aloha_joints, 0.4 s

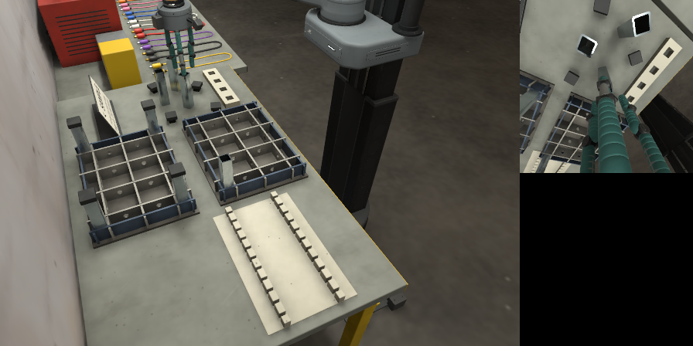R joints 61 -58 43 90 -14 55 -1, 551 -158 160, 0 0 -100, -29 -96 0, 49. Torso joints 876. Base. Camera 808 994 783, -30 -65 -70, -91 42 0
[1.063, -1.010, 0.754, 1.569, -0.249, 0.959, -0.021, 0.38, 0.876, 0.000, 0.000, 0.000]

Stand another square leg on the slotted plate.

[1.076, -1.027, 0.828, 1.585, -0.219, 0.848, 0.005, 0.38, 0.876, 0.000, 0.000, 0.000]
